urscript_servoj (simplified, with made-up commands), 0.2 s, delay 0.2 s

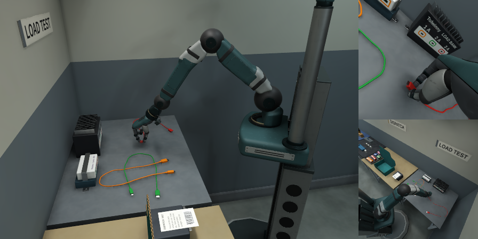R joints -9 41 107 -5 -6, 631 99 37, 0 -6 -100, 97 24 -1, 2, tips 15 33 125, 16 58 126, 7 44 67. Torso joints 663. Base. Camera 51 1136 705, 31 -85 -43, -94 -34 0
servoj([-0.1527, 0.7138, 1.8745, -0.0840, -0.1075])
rq_move(248)
set_thumb([0.015, 0.033, 0.125])
set_index([0.016, 0.058, 0.126])
set_middle([0.007, 0.044, 0.067])
set_torso([0.663])
set_base([0.000, 0.000, 0.0000])

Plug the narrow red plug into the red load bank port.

servoj([-0.1473, 0.8655, 1.5768, 0.0842, 0.2294])
rq_move(255)
set_thumb([0.016, 0.040, 0.123])
set_index([0.017, 0.049, 0.123])
set_middle([0.007, 0.044, 0.065])
